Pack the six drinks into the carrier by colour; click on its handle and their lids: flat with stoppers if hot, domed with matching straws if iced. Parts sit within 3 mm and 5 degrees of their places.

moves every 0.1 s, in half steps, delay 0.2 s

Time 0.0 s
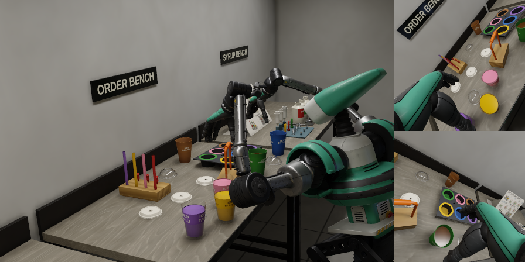C515 R560615731500600500437500577096t515488623i521606624m504606625r487607622l472604602e653600731 L519607622500600501563501423096t515512623i521394624m504394625r487393622l472396602e534625551

hold
R501490497 L501492497
R503472497e502478493 L503474495e499482503
R505452494503500501500e504462486 L505456494503500501500e500464500
R505446496e506454486 L505450496e503454495
R503460497e503462489 L503460497e505456494
R499470503e503464489 L499468503e506458492
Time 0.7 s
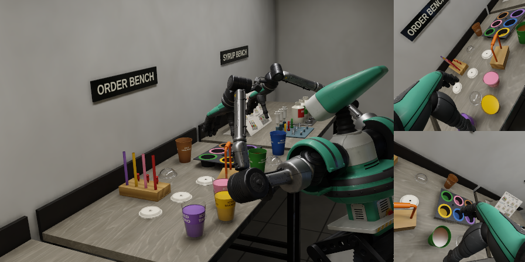C515 R561608730499600501437499577096t515488623i521606624m504606625r487607622l472604602e653596730 L519601622499600501563502423096t515512623i521394624m504394625r487393622l472396602e533622552

R495480506497500499500e503468491 L495476506497500499500e507462489
R495494506e505476494 L495490506e510470486
Le507486489
Le503498495
Le498502501
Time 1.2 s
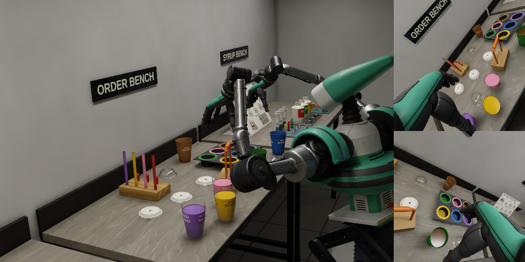C515 R561602730500600500437500577096t515488623i521606624m504606625r487607622l472604602e654587727 L519595622500600500563500423096t515512623i521394624m504394625r487393622l472396602e535612550

L498498501e499500503
Le498500501
hold
hold
R501510516
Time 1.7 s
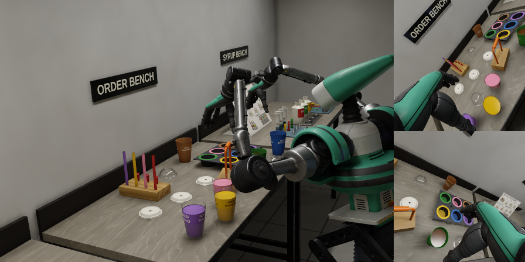C515 R561603731500600500437500577096t515488623i521606624m504606625r487607622l472604602e654587727 L519595622500600500563501423096t515512623i521394624m504394625r487393622l472396602e535612549

R499526532
R501550537
R501568531
R501590523
R501600516
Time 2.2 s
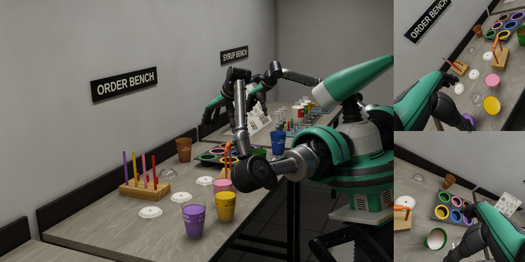C515 R560612737500600500437500577096t515488623i521606624m504606625r487607622l472604602e657591730 L519596622500600500563501423096t515512623i521394624m504394625r487393622l472396602e535612549

R501608510
R500606508
R499600504
R501588502
R500570500
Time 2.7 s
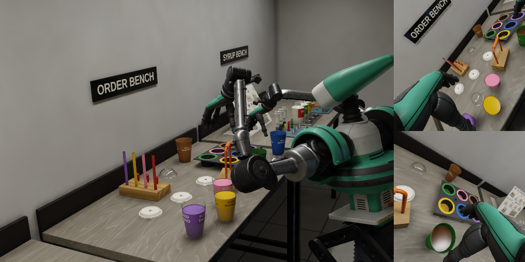C515 R560635740500600500437500577096t515488623i521606624m504606625r487607622l472604602e660601734 L519595622500600501563501423096t515512623i521394624m504394625r487393622l472396602e535612549

R502554499
R500530500
R500512500
R500500500
hold
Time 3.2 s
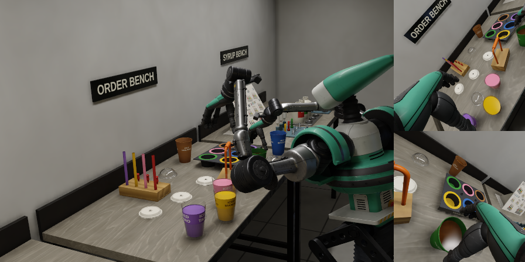C515 R560649740500600500437500577096t515488623i521606624m504606625r487607622l472604602e661608735 L519595622500600501563501423096t515512623i521394624m504394625r487393622l472396602e535612549

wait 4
R502498499
hold
R500498500
R500498500
hold
R500506500
R500516500500502500500
R500526500
R499528498
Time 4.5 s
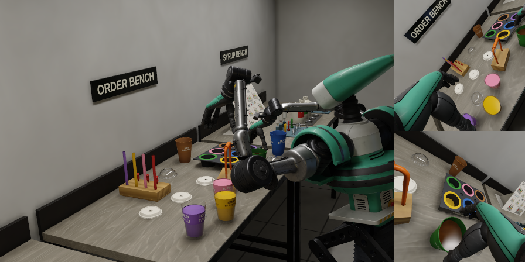C515 R560650740500600500437500577096t515488623i521606624m504606625r487607622l472604602e661608735 L519595622500600501563501423096t515512623i521394624m504394625r487393622l472396602e535612549

R500528500
R500524500
R500518500
hold
hold
